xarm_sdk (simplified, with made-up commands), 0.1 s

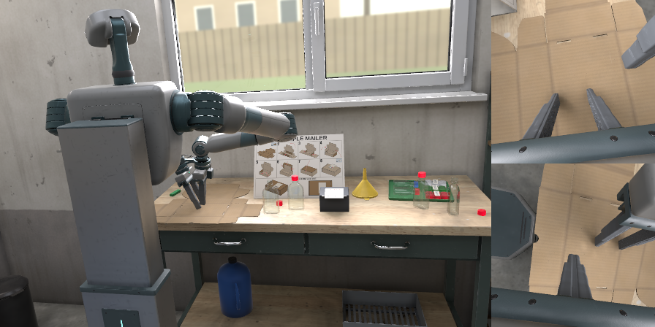R 485 -51 66, 15 14 -98, 99 1 15, 0. L 584 -3 18, 0 -38 -93, -100 -1 0, 56. Base. Camera -1142 -631 690, 94 22 -26, 20 -98 -8
right.set_servo_cartesian([485.1, -50.9, 66.3, 171.2, -8.0, 91.5])
right.set_gripper_position(0)
left.set_servo_cartesian([583.8, -3.3, 18.2, -179.9, -22.3, -89.7])
left.set_gripper_position(369)
base.move(0.0, 0.0, 0.0)

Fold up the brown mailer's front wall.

right.set_servo_cartesian([419.4, -50.9, 60.7, 178.1, -8.2, 90.5])
right.set_gripper_position(1)
left.set_servo_cartesian([582.7, -3.0, 6.3, -180.0, -22.0, -89.9])
left.set_gripper_position(370)
